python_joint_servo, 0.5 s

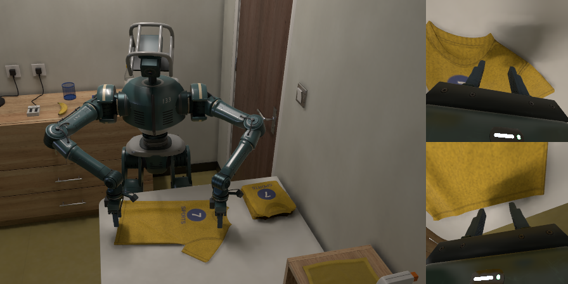R joints 89 36 -115 98 -95 65 -21, 450 -161 828, 0 0 -100, 100 -9 0, 50. L joints 90 46 -117 89 -90 63 -52, 487 274 826, 0 1 -100, 100 -9 0, 50. Torso joints 405. Base. Camera 1902 52 2077, -85 11 -51, 11 99 3
right.servo_j([1.547, 0.622, -2.005, 1.710, -1.662, 1.130, -0.364])
right.gripper.move(0.050)
left.servo_j([1.567, 0.802, -2.040, 1.555, -1.576, 1.105, -0.901])
left.gripper.move(0.050)
torso.move(0.405)
base.move(0.000, 0.000, 0.000)

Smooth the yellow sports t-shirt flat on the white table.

right.servo_j([1.512, 0.551, -1.988, 1.587, -1.636, 1.126, -0.435])
left.servo_j([1.537, 0.785, -2.034, 1.463, -1.553, 1.099, -0.950])
